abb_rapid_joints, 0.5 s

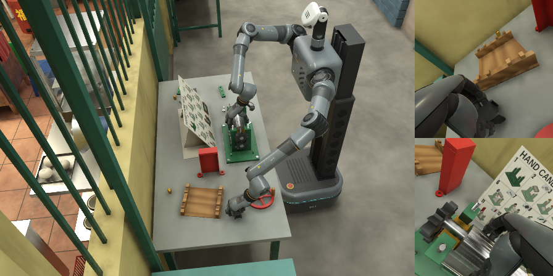R joints 109 22 -99 80 -89 68 -95, 487 134 151, -25 -1 -97, 97 -7 -25, 71, tips 17 3 124, 28 90 125, 6 90 125, -16 90 121. L joints 70 83 -106 68 132 -20 -22, 595 591 32, 1 0 -100, -100 -1 -1, 28, tips 16 -25 123, 26 -69 124, 6 -69 124, -13 -41 63. Torso joints 641. Base. Camera 737 1512 1547, -4 -68 -73, -99 15 -9
T_ROB_R: MoveAbsJ [108.8,22.0,-98.7,80.4,-89.3,67.9,-95.1], vmax, fine, tool0;
T_ROB_R: g_MoveTo 70.5;
T_ROB_R: Set_thumb [16.8,2.9,123.5];
T_ROB_R: Set_index [27.5,90.0,125.1];
T_ROB_R: Set_middle [5.6,89.9,125.0];
T_ROB_R: Set_ring [-16.5,90.3,121.0];
T_ROB_L: MoveAbsJ [70.3,82.6,-106.1,68.2,131.5,-20.2,-21.8], vmax, fine, tool0;
T_ROB_L: g_MoveTo 27.8;
T_ROB_L: Set_thumb [16.5,-24.6,123.2];
T_ROB_L: Set_index [25.5,-68.9,124.4];
T_ROB_L: Set_middle [5.6,-69.0,124.2];
T_ROB_L: Set_ring [-13.2,-40.5,62.6];
Set_torso [641.0];
Set_base [0.0,0.0,0.0];

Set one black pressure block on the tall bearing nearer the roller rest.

T_ROB_R: MoveAbsJ [112.6,29.7,-96.1,85.7,-87.0,71.1,-97.6], vmax, fine, tool0;
T_ROB_R: g_MoveTo 74.8;
T_ROB_R: Set_thumb [16.8,-0.1,123.5];
T_ROB_R: Set_index [27.5,93.0,125.1];
T_ROB_R: Set_middle [5.6,93.9,125.0];
T_ROB_R: Set_ring [-16.5,93.3,121.0];
T_ROB_L: MoveAbsJ [77.4,90.6,-104.0,75.6,132.5,-30.1,-31.7], vmax, fine, tool0;
T_ROB_L: g_MoveTo 13.2;
T_ROB_L: Set_thumb [19.7,-55.3,112.2];
T_ROB_L: Set_index [24.5,-52.0,119.5];
T_ROB_L: Set_middle [5.6,-53.0,118.2];
T_ROB_L: Set_ring [-13.3,-41.5,57.7];
